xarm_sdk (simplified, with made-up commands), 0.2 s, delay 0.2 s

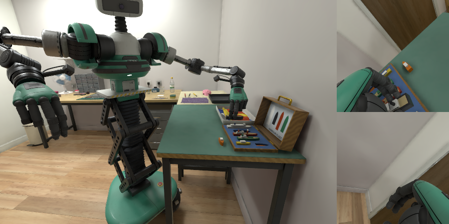R 414 -396 200, 25 2 -97, 97 9 25, 21, tips 14 29 124, 24 65 125, 7 65 126, -10 40 66, -21 39 60. L 527 283 93, -2 -1 -100, -52 85 0, 18, tips 15 -28 124, 24 -60 126, 6 -61 125, -10 -43 56, -22 -41 51. Base. Camera 845 -413 347, -72 63 -30, 67 74 -4
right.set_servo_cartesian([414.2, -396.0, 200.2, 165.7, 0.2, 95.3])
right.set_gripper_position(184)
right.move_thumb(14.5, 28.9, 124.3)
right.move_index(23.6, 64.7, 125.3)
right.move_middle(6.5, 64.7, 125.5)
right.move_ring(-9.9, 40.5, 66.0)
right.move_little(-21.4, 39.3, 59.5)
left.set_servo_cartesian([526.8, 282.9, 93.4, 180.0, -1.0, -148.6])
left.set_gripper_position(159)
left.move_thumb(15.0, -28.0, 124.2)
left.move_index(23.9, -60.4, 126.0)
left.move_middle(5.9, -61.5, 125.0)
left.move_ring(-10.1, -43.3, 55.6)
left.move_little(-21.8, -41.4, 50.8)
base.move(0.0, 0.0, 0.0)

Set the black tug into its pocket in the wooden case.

right.set_servo_cartesian([414.1, -395.9, 200.2, 165.6, 0.2, 95.4])
right.set_gripper_position(185)
right.move_thumb(14.4, 28.7, 124.3)
right.move_index(23.8, 65.1, 125.4)
right.move_middle(6.6, 65.2, 124.7)
right.move_ring(-9.9, 40.5, 65.6)
right.move_little(-20.8, 39.6, 59.6)
left.set_servo_cartesian([565.7, 291.4, 65.3, 179.6, -0.4, -139.4])
left.set_gripper_position(29)
left.move_thumb(16.9, -44.5, 119.7)
left.move_index(22.2, -50.4, 122.8)
left.move_middle(5.6, -55.3, 122.5)
left.move_ring(-10.4, -42.8, 55.6)
left.move_little(-21.4, -41.4, 50.8)
base.move(-0.1, 0.2, 0.0)
